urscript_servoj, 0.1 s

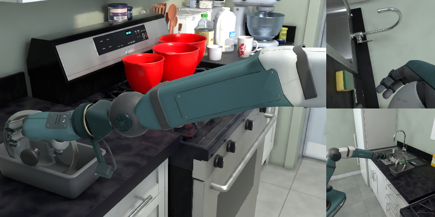R joints -57 25 86 -5 -36, 467 613 133, 64 33 -70, 2 90 44, 55, tips 15 12 124, 21 82 125, 4 82 125. Torso joints 473. Camera -188 526 471, 89 -24 -39, -26 -97 0
servoj([-0.9944, 0.4431, 1.5036, -0.0830, -0.6303])
rq_move(110)
set_thumb([0.015, 0.012, 0.124])
set_index([0.021, 0.082, 0.125])
set_middle([0.004, 0.082, 0.125])
set_torso([0.473])

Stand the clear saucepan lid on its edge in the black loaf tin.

servoj([-1.0107, 0.3651, 1.5279, -0.0256, -0.6320])
set_thumb([0.015, 0.013, 0.124])
